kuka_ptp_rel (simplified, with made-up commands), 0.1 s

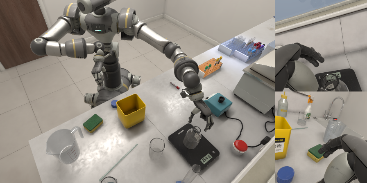R joints 100 13 -100 131 -151 98 -47, 463 100 145, 29 37 -88, 95 -17 24, 64, tips 12 1 104, 20 78 106, 6 78 105, -9 34 56, -18 33 50. L joints 79 61 -49 57 47 -58 64, 703 613 184, 42 -12 -90, -46 -88 -10, 61, tips 13 -2 104, 20 -76 106, 5 -77 105, -8 -34 53, -18 -33 48. Torso joints 248. Camera 1164 399 857, -67 -9 -74, -16 99 2

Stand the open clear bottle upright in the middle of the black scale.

R: PTP_REL {A1 0.00, A2 0.10, A3 -0.01, A4 -0.01, A5 -0.02, A6 -0.11, A7 -0.04}
R: GRIP(64.9)
L: PTP_REL {A1 -1.76, A2 3.58, A3 0.32, A4 7.68, A5 -1.12, A6 -2.29, A7 4.73}
L: GRIP(73.3)
L: SET_middle({middle_x -0.4, middle_y 1.4, middle_z 0.1})
